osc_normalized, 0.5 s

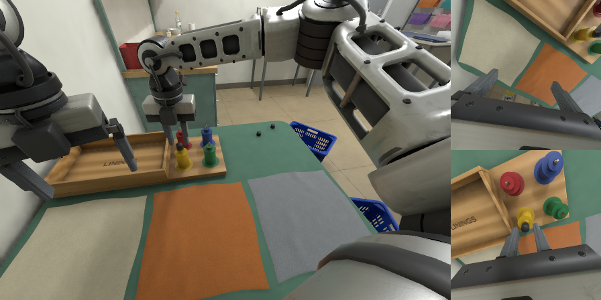R 497 -97 117, 0 0 -100, -41 -91 0, 30. L 370 70 195, 0 0 -100, 0 -100 0, 110. Base. Head -28 42. Camera 114 -39 410, 66 -35 -67, -47 -88 0

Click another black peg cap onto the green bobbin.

[0.050, -0.434, 0.121, 0.000, 0.000, 0.000, 0.45, 0.000, 0.000, 0.000, 0.000, 0.000, 0.000, -1.00, 0.000, 0.000, 0.000, 0.000, 0.000]
